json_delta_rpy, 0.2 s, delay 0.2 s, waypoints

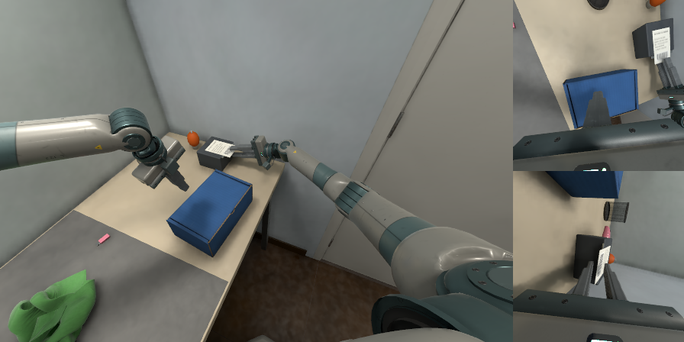R 864 -174 90, 63 71 -31, 21 23 95, 26. L 610 48 207, 19 -19 -96, 64 -72 27, 0. Base. Camera 135 -27 698, 67 -23 -71, -33 -94 0

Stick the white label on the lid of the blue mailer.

{"right": {"position": {"x": 6.7, "y": 7.9, "z": -0.3}, "rotation": {"roll": -0.4, "pitch": -0.3, "yaw": 0.7}}, "left": {"position": {"x": -0.9, "y": 0.0, "z": -0.6}, "rotation": {"roll": -0.1, "pitch": 0.4, "yaw": 0.0}}, "base": {"forward": -0.4, "left": -0.1, "turn_left": 0.0}}
